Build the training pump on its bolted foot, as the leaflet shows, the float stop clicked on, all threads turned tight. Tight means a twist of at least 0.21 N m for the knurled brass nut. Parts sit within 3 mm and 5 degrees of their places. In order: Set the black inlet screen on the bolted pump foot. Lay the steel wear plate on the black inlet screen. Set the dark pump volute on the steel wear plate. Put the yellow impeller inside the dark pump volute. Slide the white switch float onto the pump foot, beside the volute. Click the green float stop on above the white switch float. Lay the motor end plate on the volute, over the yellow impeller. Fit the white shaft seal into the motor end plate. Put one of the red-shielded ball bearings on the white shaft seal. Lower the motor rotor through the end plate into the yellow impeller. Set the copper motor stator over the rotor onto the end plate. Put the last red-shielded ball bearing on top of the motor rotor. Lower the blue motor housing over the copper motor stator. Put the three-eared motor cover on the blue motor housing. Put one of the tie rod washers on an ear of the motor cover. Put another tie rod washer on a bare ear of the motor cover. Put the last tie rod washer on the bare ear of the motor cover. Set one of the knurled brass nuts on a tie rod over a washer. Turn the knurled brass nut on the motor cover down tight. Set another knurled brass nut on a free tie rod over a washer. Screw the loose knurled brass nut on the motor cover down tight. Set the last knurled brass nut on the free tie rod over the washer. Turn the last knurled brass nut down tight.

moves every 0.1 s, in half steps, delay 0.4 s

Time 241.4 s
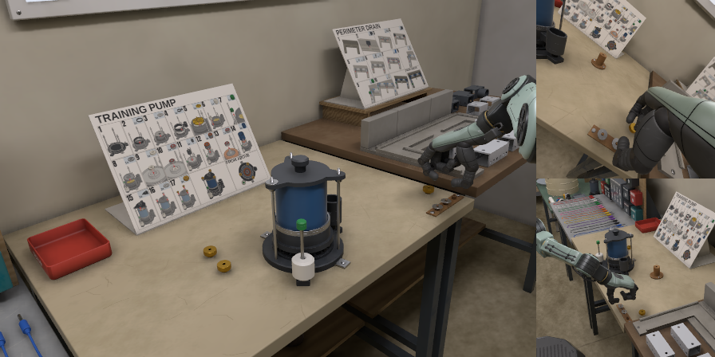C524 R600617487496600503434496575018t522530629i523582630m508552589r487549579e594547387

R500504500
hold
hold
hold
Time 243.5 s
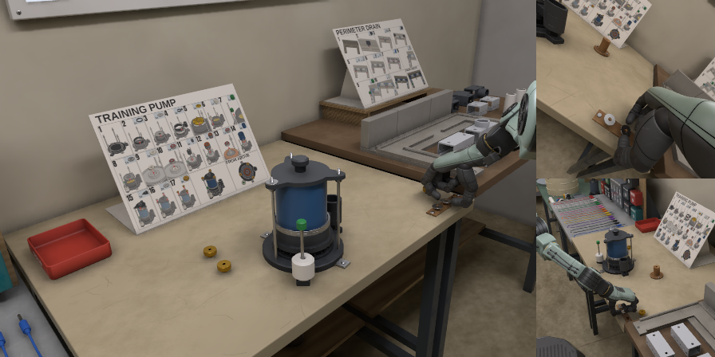C524 R600628487497600503434496575011t522535629i523578630m508552589r487549579e595546390

Rt500499499i500499499
Rt501501498i501497498m500500499r500500499
Rt501502498m500500496r500500496
Rt501503499i501497499
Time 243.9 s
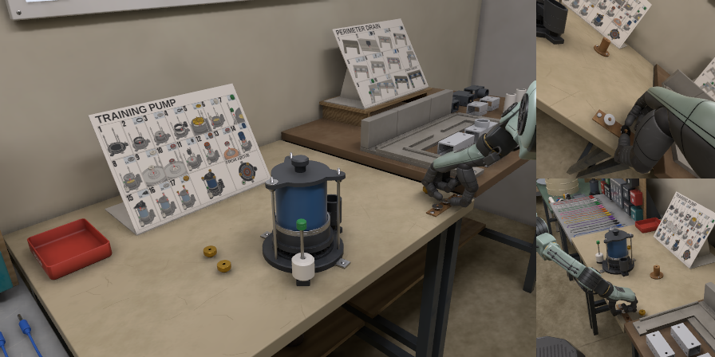C524 R600628487497600503434496575008t522536629i524574631m508552589r487549579e595546390

Rt500503500m500500496r500500496
R500496500i500496499m500500496r500500497
R500486500r500501497
R500478500t500503499m500500498
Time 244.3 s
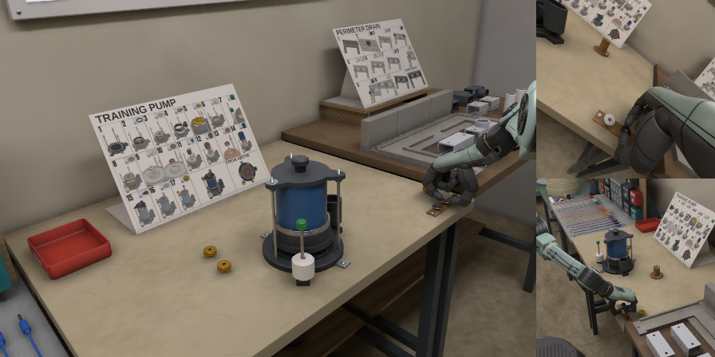C524 R600628487497600503434496575007t523537628i524573630m508552586r487549576e595546390

R500474500
R500480500
R500490500
hold
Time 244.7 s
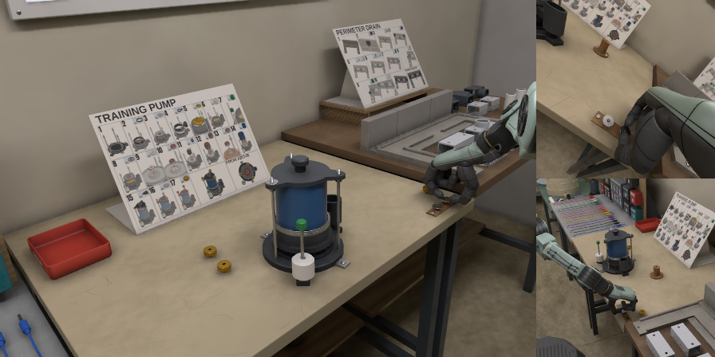C524 R600626487497600503434496575006t522537629i524572630m508552582r487550573e594547389

hold
R485486496
R468470493
R448456489499498502500
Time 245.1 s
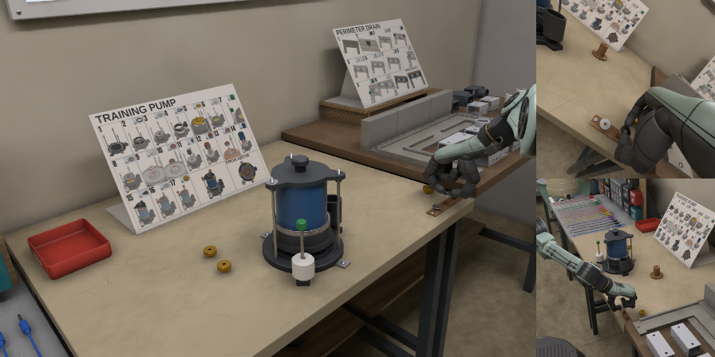C524 R600623487497600503434496575006t522537629i524572631m508552582r487550572e594547388

R432446484
R424444481497498500500
R420446480497498500500
R416448482
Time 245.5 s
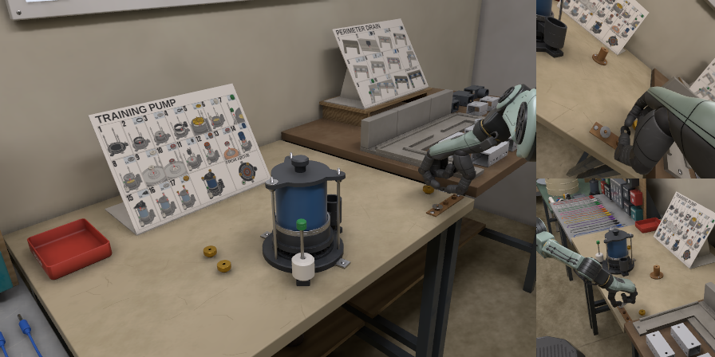C524 R594617486497600503434496575006t522537629i524572631m508552582r487550572e591549385

R413452480496496502500
R411454479
R411456479
R413456480499498502500
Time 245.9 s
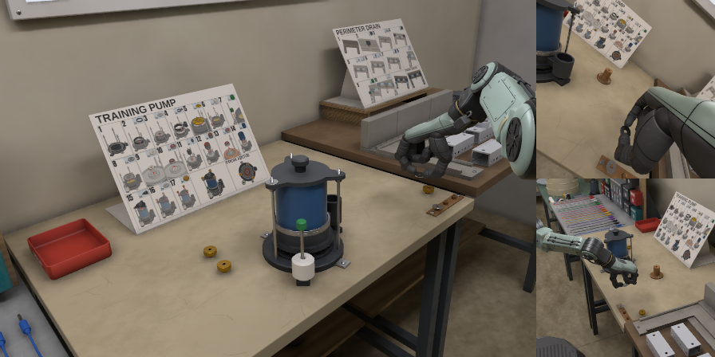C524 R576605481497600502433497574006t522537629i524572630m508552582r487550572e585551377

R411458479496496502500
R410458481496496502500
R410458481
R410458481498498503500
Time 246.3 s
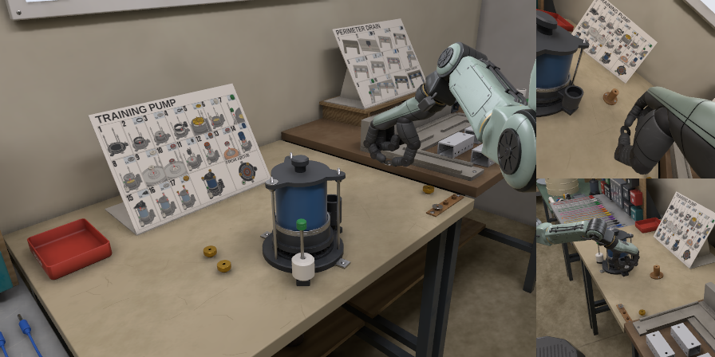C524 R557595477497600500432498573006t522537629i524572630m508552582r487550572e581552373

R411458479498496503500
R411458479497496500500
R411462479
R411466482498498503500
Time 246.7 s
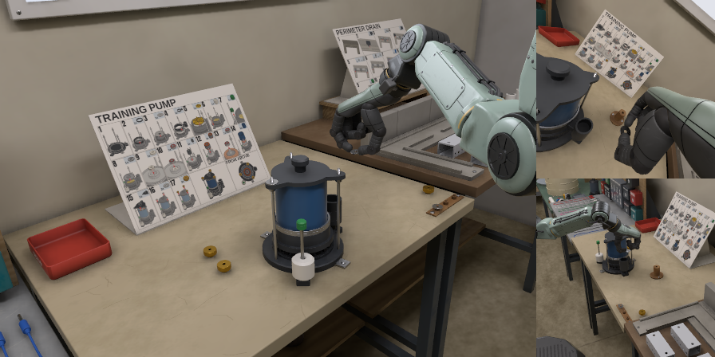C524 R537585472496600498430499572006t522537629i524572630m508552582r487550572e577552374

R417472481498496503500
R433492483
R453510490499498502500
R476520495
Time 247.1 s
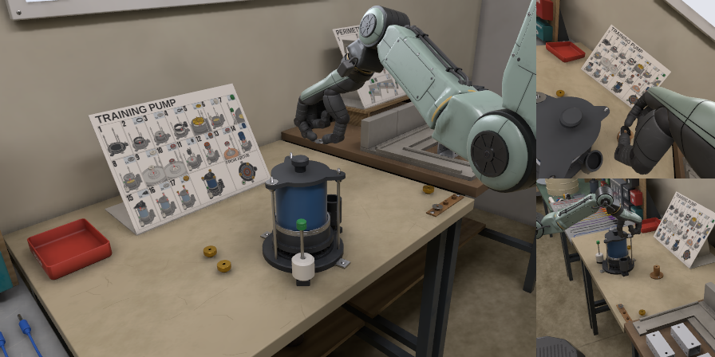C524 R517577468496600496429500570006t522537629i524572630m508552582r487550572e572551377

R494522498499500502500
R500516500
R501510498
R500506500
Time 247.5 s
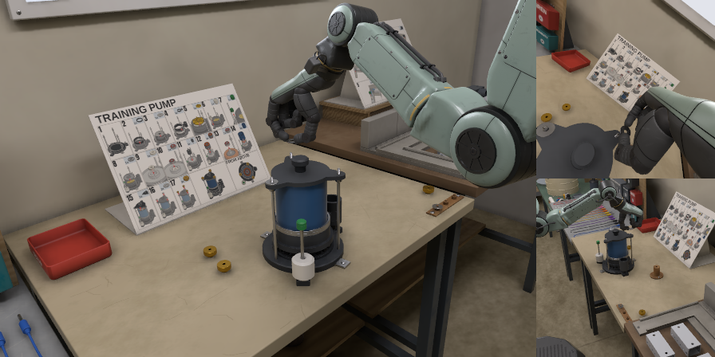C524 R506578465496600495428501569006t522537629i524572630m508552582r487550572e569550378

hold
hold
hold
R501508498497500500500
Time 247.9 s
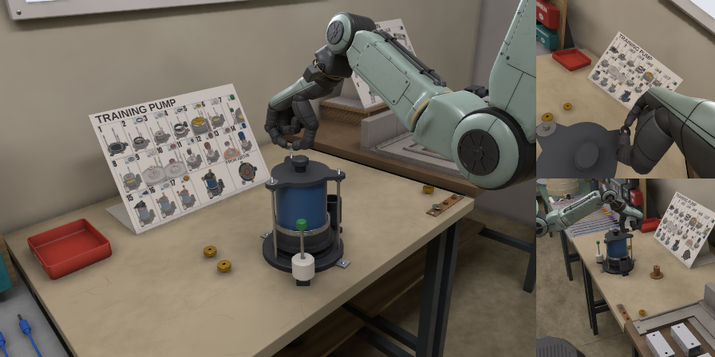C524 R506580465496600495428501569006t522537629i524572630m508552582r487550572e570550377

R501514498496500502500
R500516500
R500516500
R500514500
R500510500
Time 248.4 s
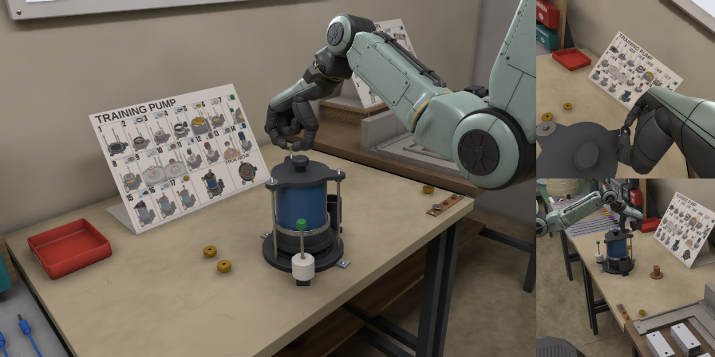C524 R506582465495600493428501569006t522537629i524572630m508552582r487550572e570550377

R500506500
hold
hold
R498502499t499502499i500498499
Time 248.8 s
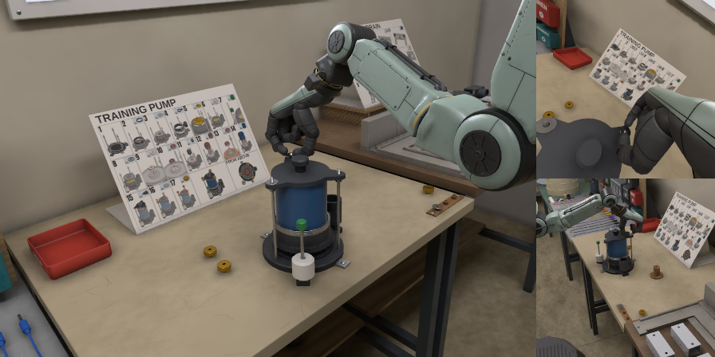C524 R506585465495600493428501569006t522537629i524572630m508552582r487550572e570551377

Rt500499500i500499500
Ri500501500
hold
Rt501499500i500502500
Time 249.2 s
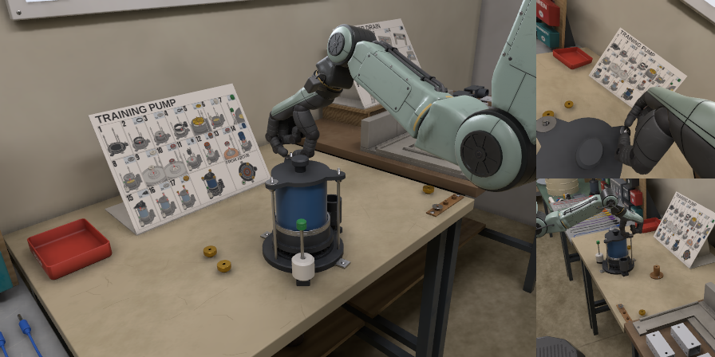C524 R506585465495600493428501569006t522537629i524572630m508552582r487550572e570551377

Rt500498500i499502500
Rt500493502i499507500
Rt500492500i499510500m500500504r500499504
Rt500493501i499507500m500500506r500499505
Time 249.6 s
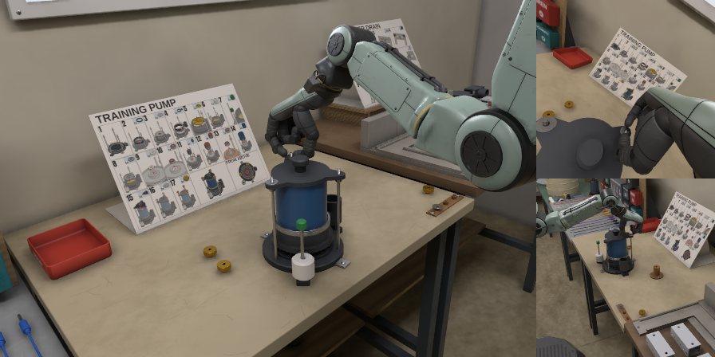C524 R506585465495600493428501569007t522536628i524573630m508552582r487550572e570551377

Rt500495500i500502500m500500506r500499505
R500492500r500500503
R500478500m500500502r500500502
R506464502t500503500r500500502
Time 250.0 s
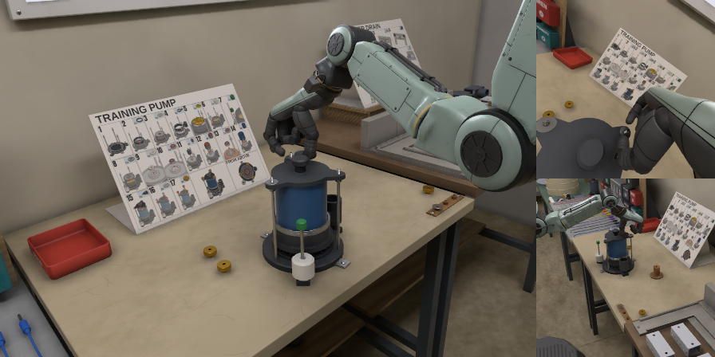C524 R506585465495600493428501569019t522529628i523582630m508552585r487549576e570551377

R515458504t500502500i500499500r500500501
R531468505500502500500t500501500i500501500
R551490508501502498500t500501500i500501500
R572514514501502498500t500502500
